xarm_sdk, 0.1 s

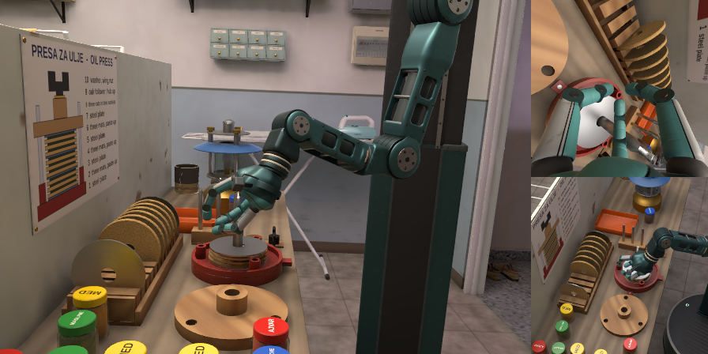R 345 -400 103, 2 -73 -68, -72 -49 50, 21, tips 0 -19 152, 16 10 152, -16 9 152. Base. Camera 1172 -85 374, -95 -25 -20, -26 96 4
arm.set_servo_cartesian([344.7, -400.4, 102.7, 143.8, -32.0, -34.7])
arm.set_gripper_position(123)
arm.move_thumb(0.0, -19.3, 152.3)
arm.move_index(16.5, 9.5, 151.9)
arm.move_middle(-16.1, 9.3, 152.0)
base.move(0.0, 0.0, 0.0)

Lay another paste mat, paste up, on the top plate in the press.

arm.set_servo_cartesian([361.5, -434.4, 109.2, 151.6, -37.9, -43.7])
arm.set_gripper_position(126)
arm.move_thumb(0.0, -19.2, 152.0)
arm.move_index(17.2, 9.6, 152.2)
arm.move_middle(-16.6, 9.8, 152.3)
